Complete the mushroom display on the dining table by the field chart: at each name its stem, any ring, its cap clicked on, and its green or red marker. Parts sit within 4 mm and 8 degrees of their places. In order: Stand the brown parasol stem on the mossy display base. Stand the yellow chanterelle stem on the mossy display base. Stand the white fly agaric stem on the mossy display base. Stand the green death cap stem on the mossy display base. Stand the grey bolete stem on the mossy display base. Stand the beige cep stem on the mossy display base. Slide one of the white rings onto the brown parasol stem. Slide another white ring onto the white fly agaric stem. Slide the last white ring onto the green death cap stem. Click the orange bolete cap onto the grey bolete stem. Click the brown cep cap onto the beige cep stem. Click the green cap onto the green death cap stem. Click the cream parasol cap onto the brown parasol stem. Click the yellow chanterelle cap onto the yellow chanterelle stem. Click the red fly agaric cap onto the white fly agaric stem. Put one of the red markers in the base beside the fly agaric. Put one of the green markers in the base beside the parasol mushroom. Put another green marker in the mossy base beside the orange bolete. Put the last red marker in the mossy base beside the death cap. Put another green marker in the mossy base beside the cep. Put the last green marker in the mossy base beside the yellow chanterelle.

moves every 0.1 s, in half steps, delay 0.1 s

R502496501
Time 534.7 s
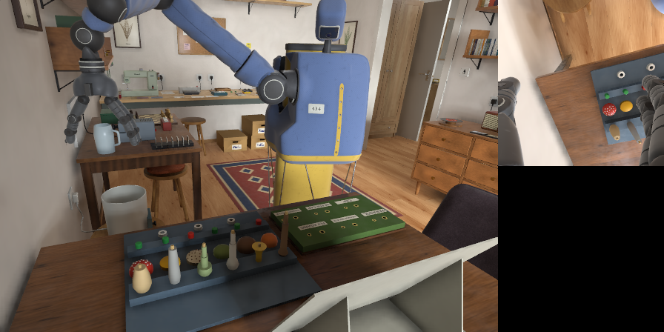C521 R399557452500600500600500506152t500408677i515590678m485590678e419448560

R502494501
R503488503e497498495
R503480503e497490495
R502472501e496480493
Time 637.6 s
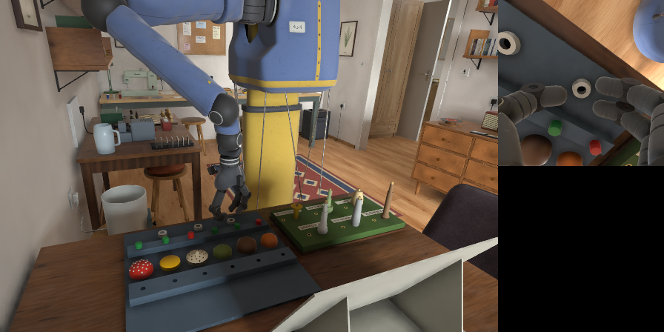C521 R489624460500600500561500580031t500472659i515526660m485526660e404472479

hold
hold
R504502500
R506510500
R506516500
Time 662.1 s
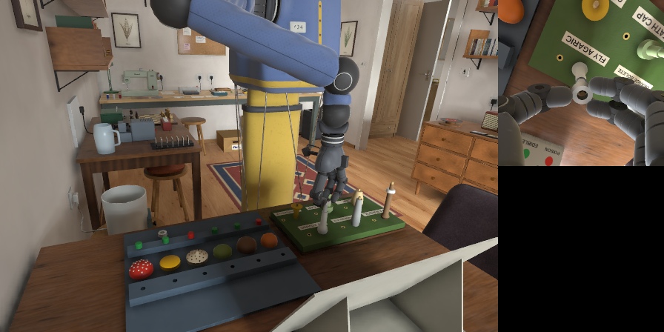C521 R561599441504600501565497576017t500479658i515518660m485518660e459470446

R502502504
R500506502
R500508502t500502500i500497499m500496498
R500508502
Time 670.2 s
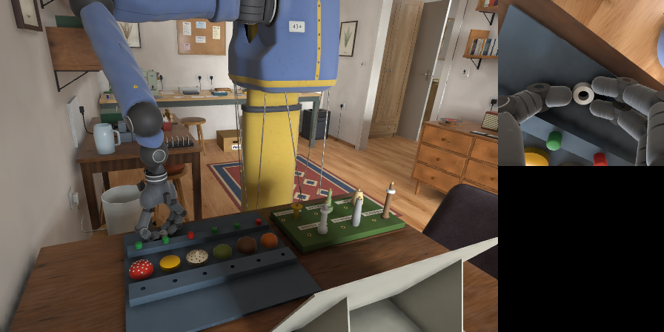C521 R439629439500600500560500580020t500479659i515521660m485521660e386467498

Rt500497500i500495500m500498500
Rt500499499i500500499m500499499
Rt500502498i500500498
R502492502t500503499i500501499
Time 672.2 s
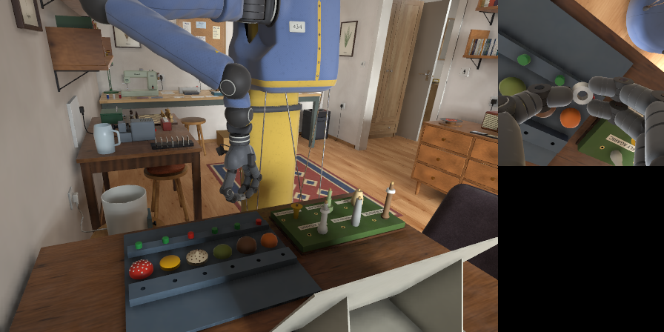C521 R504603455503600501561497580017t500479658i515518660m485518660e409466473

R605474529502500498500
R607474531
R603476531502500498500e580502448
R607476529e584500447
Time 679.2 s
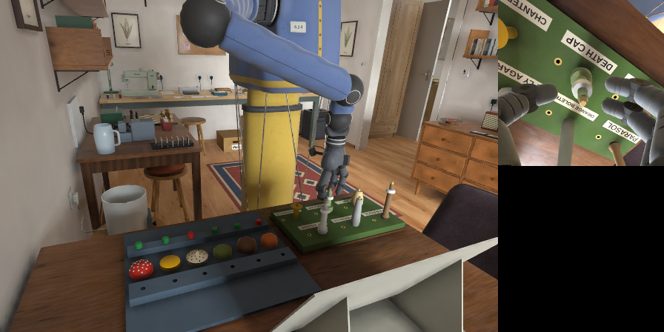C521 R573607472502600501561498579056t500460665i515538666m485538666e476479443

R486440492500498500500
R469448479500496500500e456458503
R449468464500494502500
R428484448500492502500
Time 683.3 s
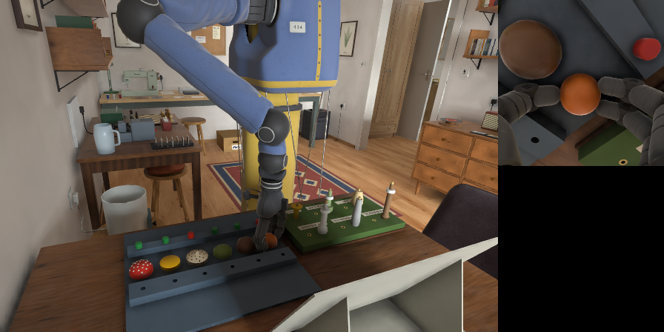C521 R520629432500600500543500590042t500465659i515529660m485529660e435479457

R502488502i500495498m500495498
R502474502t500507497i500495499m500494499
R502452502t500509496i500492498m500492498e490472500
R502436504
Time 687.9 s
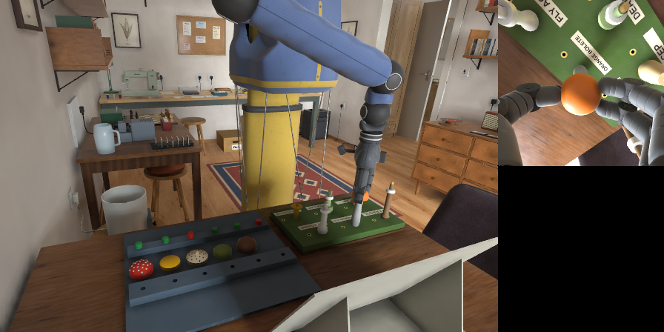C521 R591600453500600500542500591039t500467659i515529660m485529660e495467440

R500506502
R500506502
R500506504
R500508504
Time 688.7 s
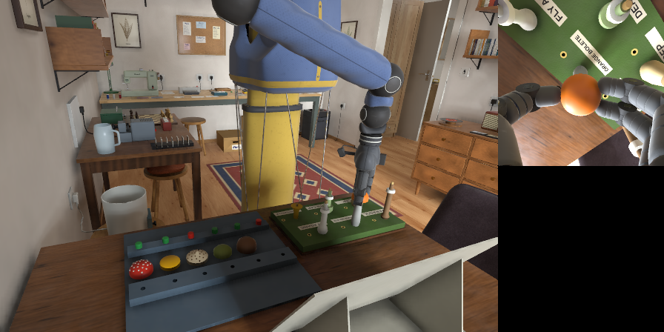C521 R591601453500600500543500591039t500467658i515528660m485528660e495468440

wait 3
Rt500508497i500493498
Rt500504499i500497499m500496499
Rt500499500i500501500m500500501
Rt500498500i500502500m500502500
Rt500497500i500503500m500503500
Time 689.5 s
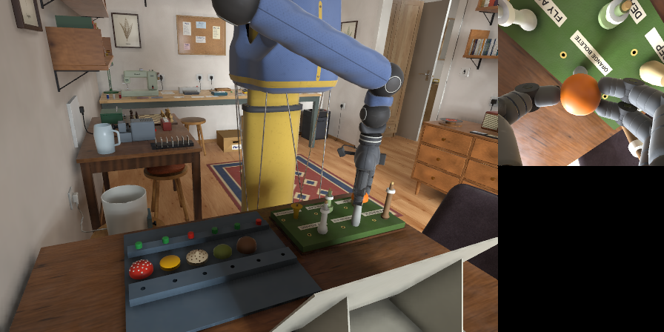C521 R591601453500600500542500591042t500465658i515529660m485529661e495467440

Rt500497502i500504500m500504500
Rt500494506i500509506m500508505
Rt500495507m500508506
Rt500499503m500505505
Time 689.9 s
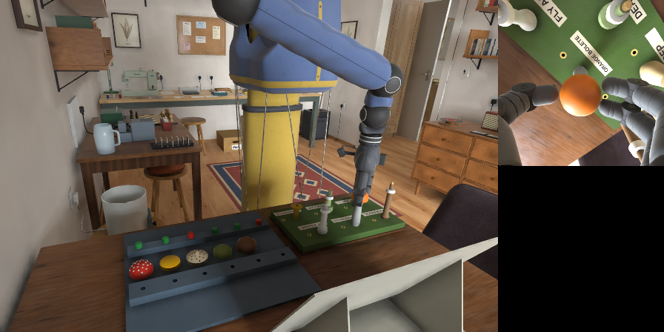C521 R591601453500600500542500591055t500459664i515537665m485537665e495468440

hold
Rt500501499
Rt500501499
hold
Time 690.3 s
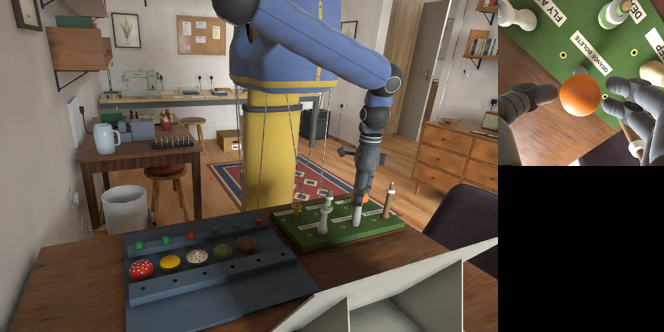C521 R591601453500600500542500591056t500461664i515539666m485539667e495468440

R500488502t500499501
R500478502t500499501
R500460502
R500444502
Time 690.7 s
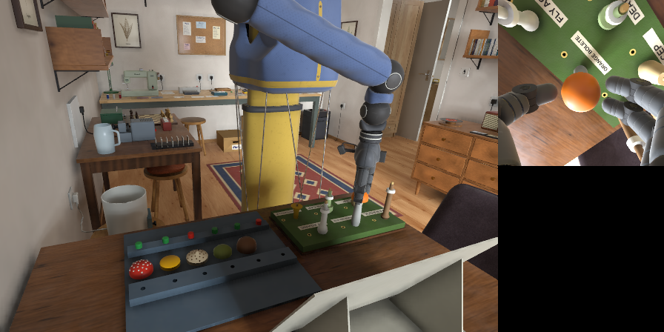C521 R591597453500600500542500591056t500460665i515539666m485539667e494465440

R490440498
R472450493
R448470486e444476504
R423486478e418482508
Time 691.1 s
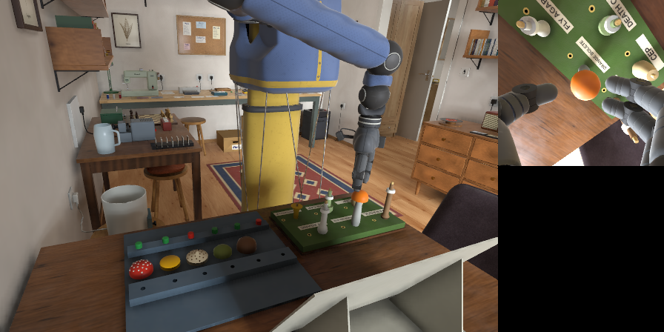C521 R584587451500600499543501590056t500460665i515539666m485539667e486458440

R409498473e408494513
R405508473e408504517
R405516473e405508521
R407520471e409504523
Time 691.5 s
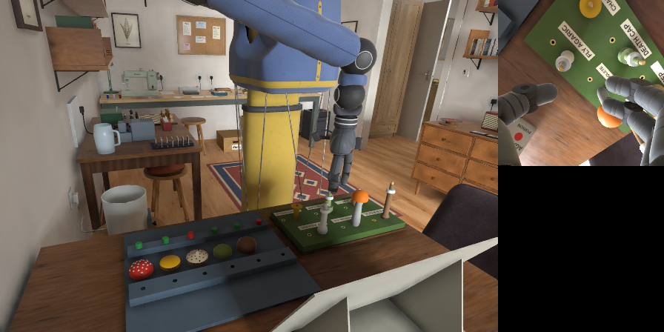C521 R564589445500600500542500591056t500460665i515539666m485539667e466458443

R407524473e417508524
R407524473500502500500e415512529
R407522471e417506530
R405524473
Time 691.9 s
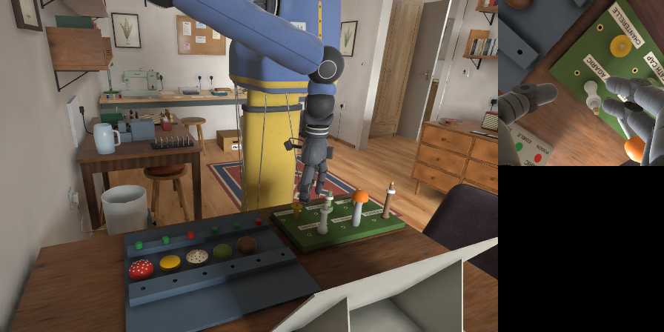C521 R543595438500600500543500590056t500460665i515539666m485539667e448459449

R409524473
R407526473
R409530473e435508534
R411534473e443506532
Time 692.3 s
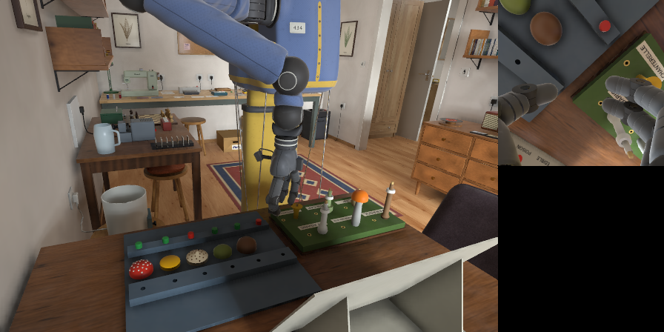C521 R523601431500600501543499590056t500460665i515539666m485539667e432461457

R417540474
R423546478
R441544484
R462542489
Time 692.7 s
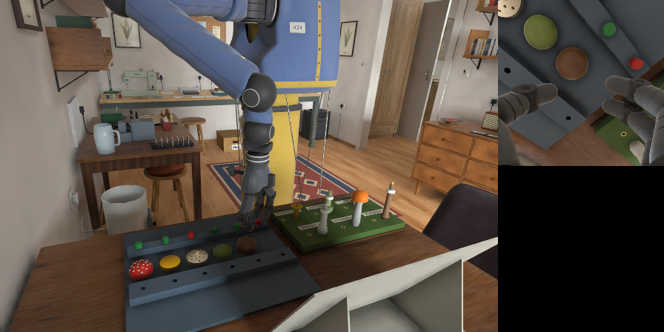C521 R506611426500600501543499590056t500460665i515539666m485539667e424464462

R482532497498500500500
R494520500
R498508502
hold
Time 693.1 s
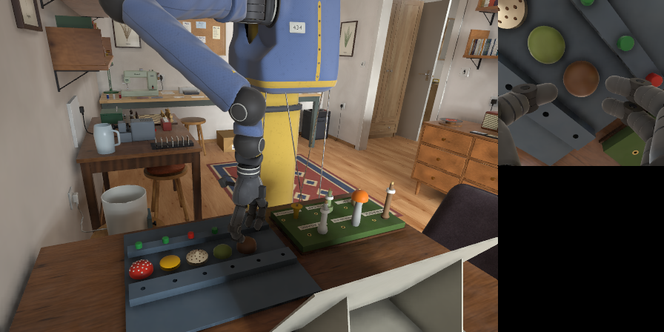C521 R504617425500600500543500590056t500460665i515539666m485539667e423467463

R500498502
hold
hold
R502504504
R500516504e508508496
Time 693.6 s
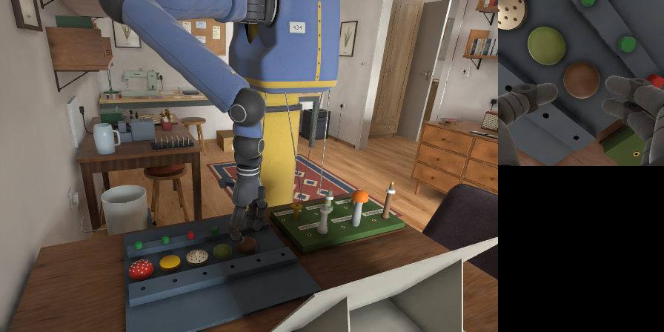C521 R503617425500600500543500590056t500460665i515539666m485539667e423467463

R500530504e512512494
R500538504
R502534504
R502524502
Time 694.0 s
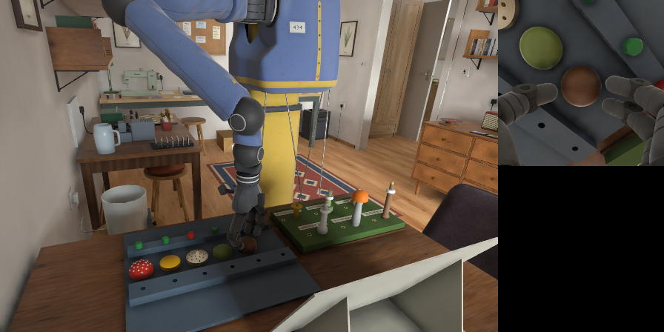C521 R503624426500600501543500590056t500460665i515539666m485539667e426471461

R500512502
hold
hold
R502500502t500503497i500495494m500495494
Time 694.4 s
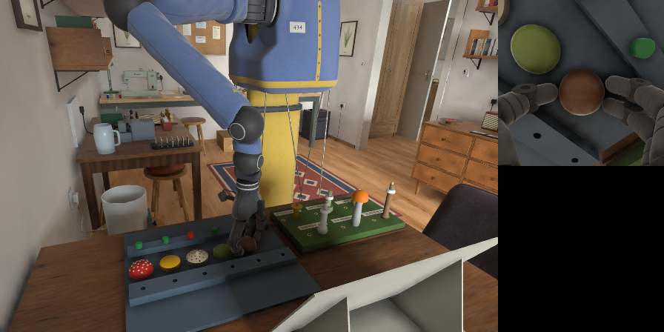C521 R503627426500600500543500590056t500460664i515539666m485539667e427472461

R502502502t500505494
R502504502i500495495m500496495
R502504502t500501500i500496498m500502500
Rt500499504i500500501m500500501
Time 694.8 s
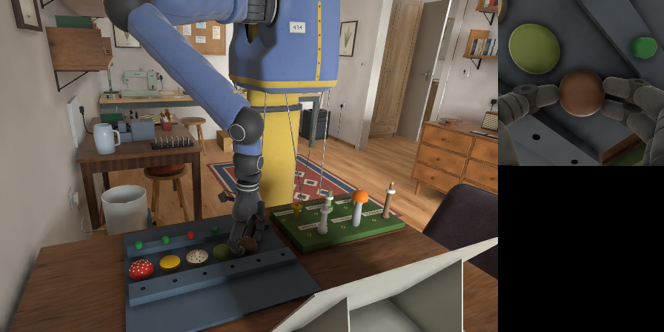C521 R503628425500600500543500590049t500463660i515534660m485534661e427472461

R500500502t500503503i500498500m500497500
Rt500508500i500495499m500493498
hold
Rt500508496i500493497m500493496
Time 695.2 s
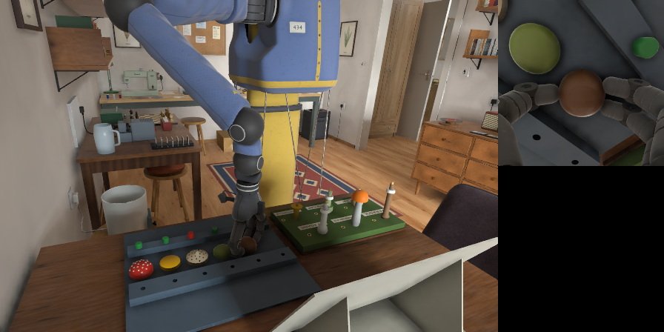C521 R503628425500600500543500590048t500464662i515534661m485534661e427472461

R502500504
R502490504
R502474504m500494498
R508452508
R520436513e494472500
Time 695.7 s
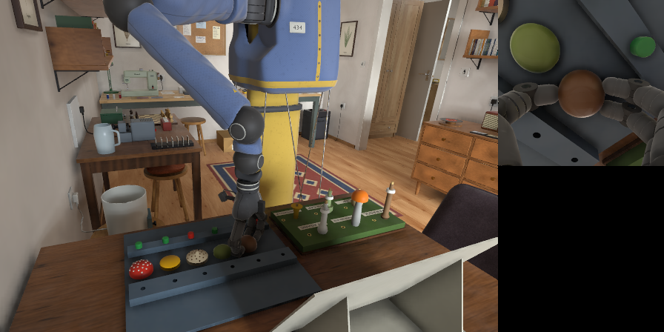C521 R504625426500600500543500590047t500464661i515533660m485533660e425470462

R543432529e508470492
R567438542
R584448552
R588458555
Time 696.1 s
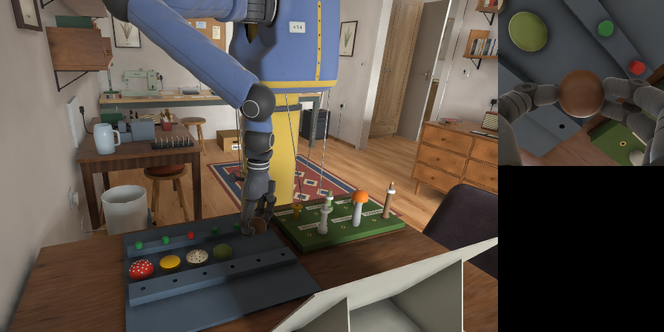C521 R515612432500600499543500590047t500464661i515534660m485533660e429465459

R592466555e555494468
R592470557e565496466
R594470559e571498466
R594472561e573502468
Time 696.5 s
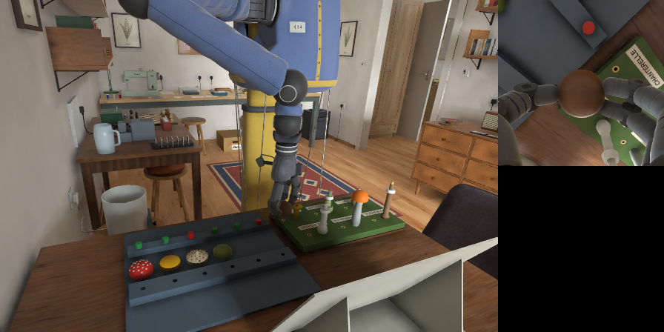C521 R534605444500600499543501590047t500464661i515534660m485533660e443464452

R594472559e577504470
R592474557e579504472
R592476557e583504473
R594476559e587506475
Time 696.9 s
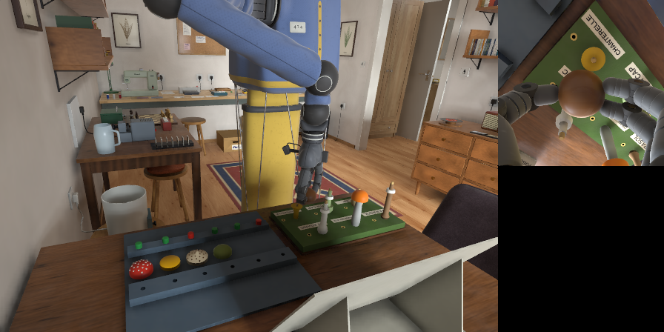C521 R555600456500600499543500590047t500464661i515534660m485533660e462465445

R594474557e589500477
R594474559
R594476559
R594480557
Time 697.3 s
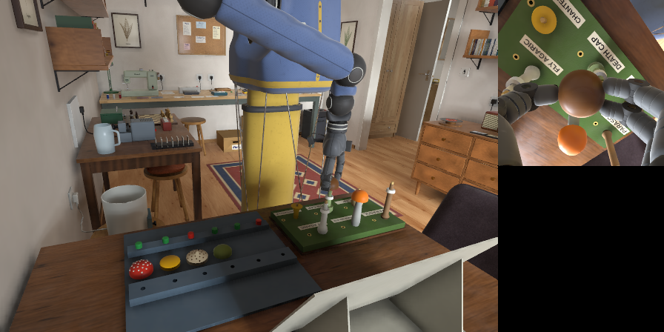C521 R575595468500600500543500590047t500464661i515534660m485533660e483465441

R594488557e604506493
R592496557e604506497
R580510552
R563526542
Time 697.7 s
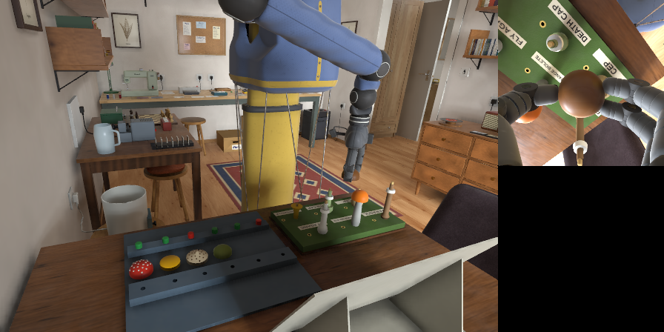C521 R595593480501600500543500590047t500464661i515534660m485533660e506467440

R537538525
R516542512
R502536502
R500522502
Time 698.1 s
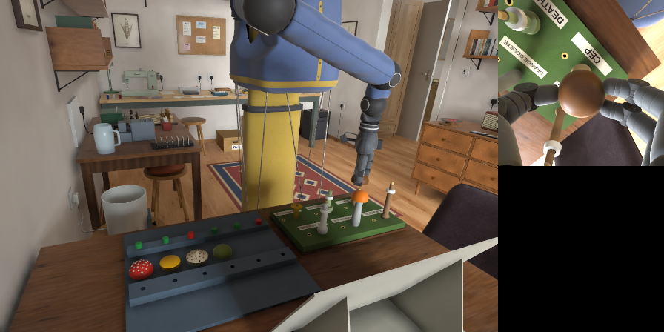C521 R602602485500600500543500590047t500464661i515534660m485533660e513474441

hold
R502500504
hold
hold
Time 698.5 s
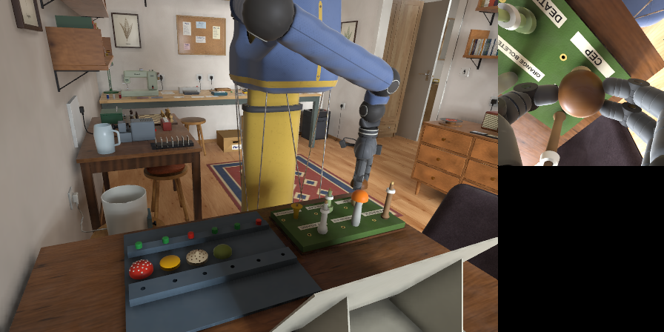C521 R602604485501600500543500590047t500464661i515534660m485533660e513476441

hold
R504502500
R506504500
R504506502
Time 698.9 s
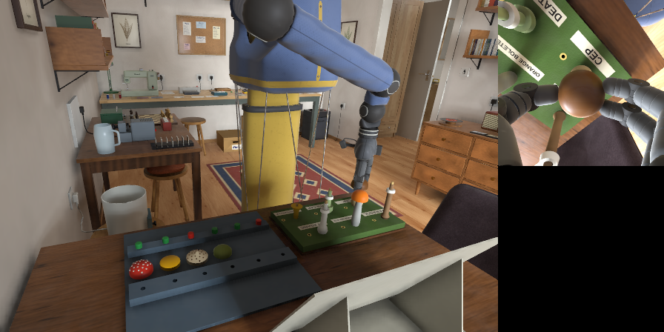C521 R602605484501600500543500590047t500464661i515534660m485533660e513476441

R502506504
R502506504
R502506502
R500506502
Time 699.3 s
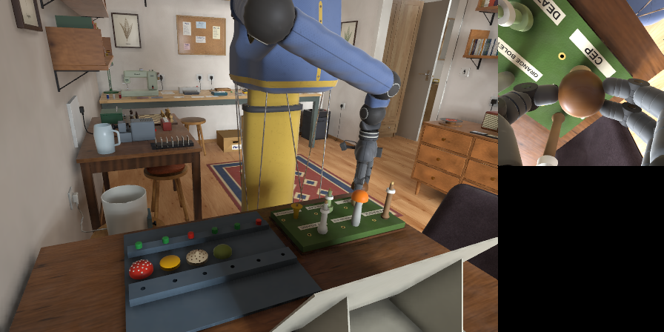C521 R603607484501600500543500590047t500464661i515534660m485533660e513477442

R500506502
R500506502
R500506502
R500506502
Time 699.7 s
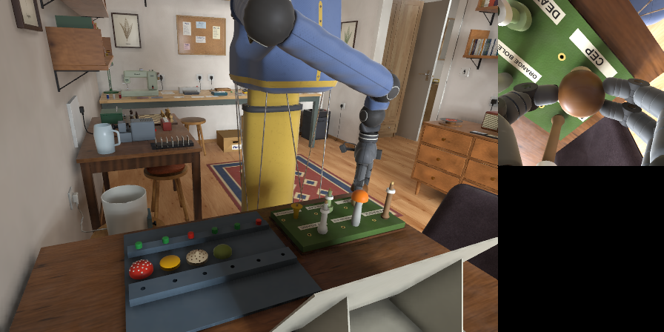C521 R603608484501600500543500590047t500464661i515534660m485534660e513479442

R500508502
hold
Rt500509497i500494499m500495499
hold
hold
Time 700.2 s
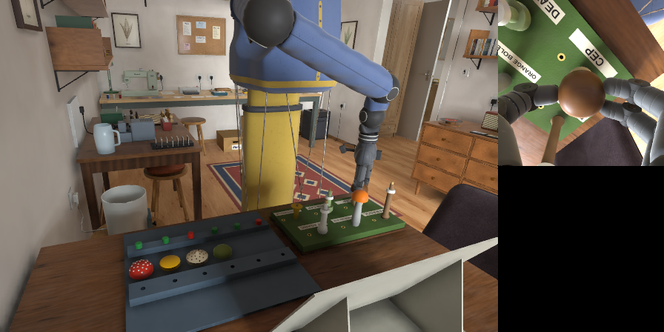C521 R603609484501600500543499590047t500464660i515534660m485534660e513479442

R500498502
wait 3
R500498502
R500498502500500500500
hold
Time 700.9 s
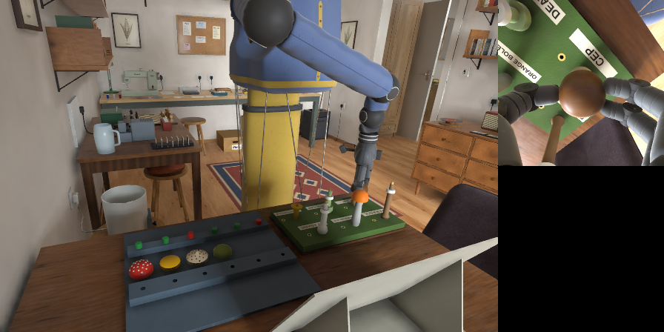C521 R603609484501600500543499590047t500465660i515534660m485534661e513479442

hold
Rt500506498i500495499m500496499
R502502504t500502500i500498500m500499500
R502504504t500499500i500501501m500501502
Rt500497504i500502503m500502504
Rt500498505i500503505m500502505
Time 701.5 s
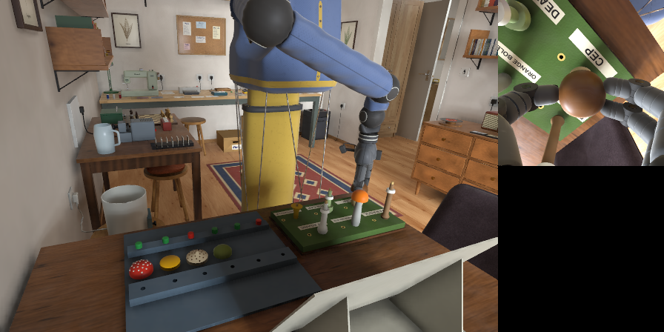C521 R603609484501600500543499590050t500463661i515535661m485536662e513479442

R502502502t500499504m500502504
Ri500501502m500501502
Ri500501502
Rt500499499i500501501
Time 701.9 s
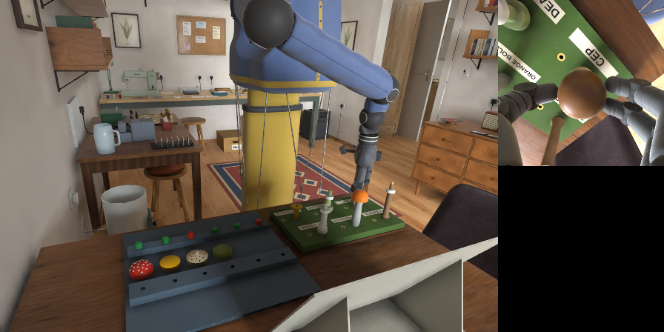C521 R603610484501600500543499590054t500461666i515538665m485538666e513480442

hold
R500494502t500499500
R500484502
R500470502
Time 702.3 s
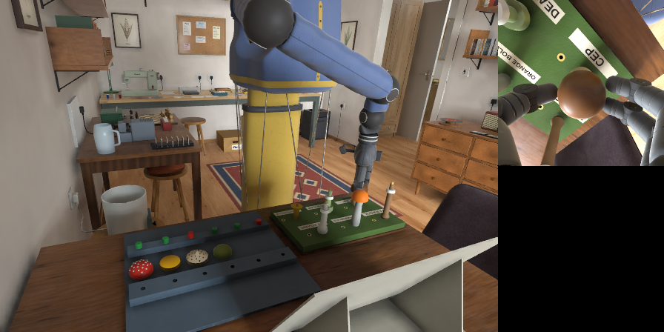C521 R603609484501600500543499590056t500460665i515539666m485538666e513479442

R500450502
R496436500t500500499
R480438491
R457454479500500502500m500501500e452462493
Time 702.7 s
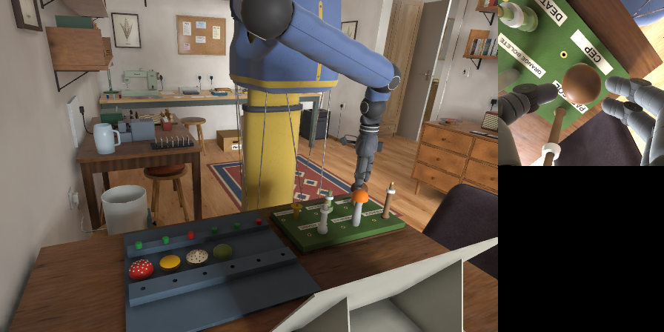C521 R602598484501600500543499590056t500460665i515539666m485538666e509471440

R437468464e426466494
R421482454e402474497
R410492451
R408500451
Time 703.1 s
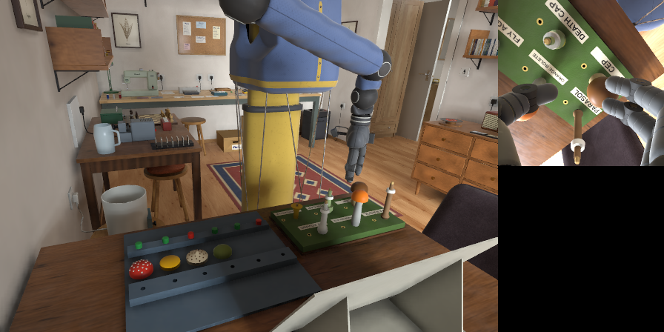C521 R587592475501600500543500590056t500460664i515539666m485539666e490465440

R408506451
R411510451e396496517
R413510451e405494521
R413510451e401492523
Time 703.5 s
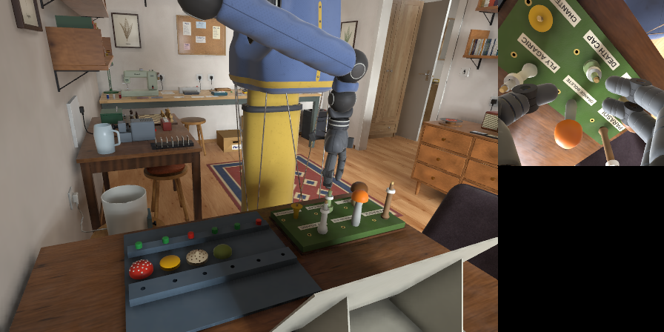C521 R567594464501600500543499590056t500460664i515539666m485539666e467464443

R411512451e403494527
R410512451498500500500
R411510451
R408512451
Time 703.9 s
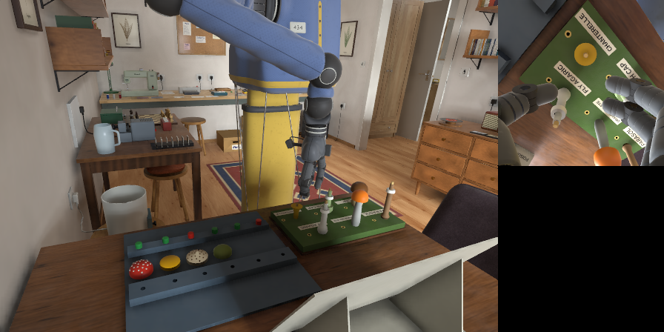C521 R547597452500600500543500590056t500460664i515539666m485539666e447463450

R410510449e419496536
R412510451e429490534
R413510451
R410512451
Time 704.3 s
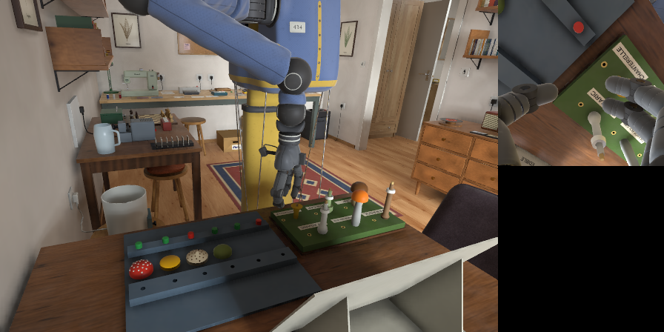C521 R527600441500600500543500590056t500460664i515539666m485539666e431462457

R410512451
R410514451e449502534
R412518451e457498529
R415524451
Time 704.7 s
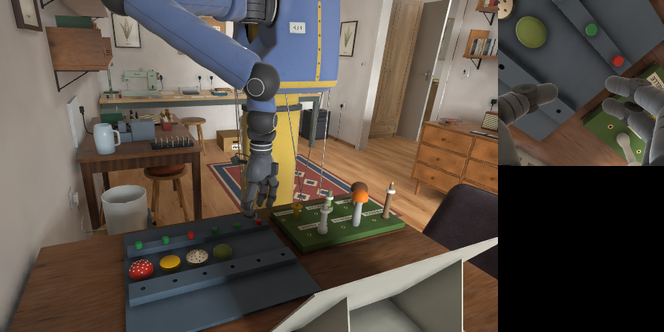C521 R507604430500600500543500590056t500460664i515539666m485539666e419462465

R419532454
R429536462
R447538472
R467536483
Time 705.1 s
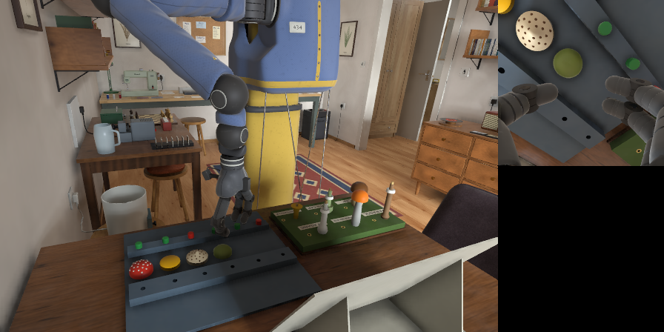C521 R490612420500600501543499590056t500460664i515539666m485539666e414465469

R488526492
R498516500e506506496
hold
hold
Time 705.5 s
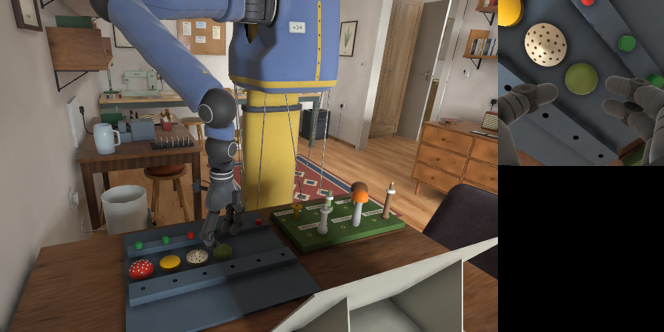C521 R487618418500600500543500590056t500460664i515539666m485539666e415466468

hold
hold
R498510504
R496522504
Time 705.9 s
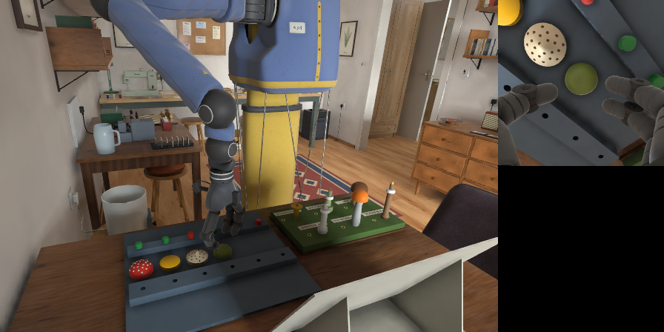C521 R487618418500600500543500590056t500460664i515539666m485539666e415466468

R498532504
R500534504
R502528502
R500518502
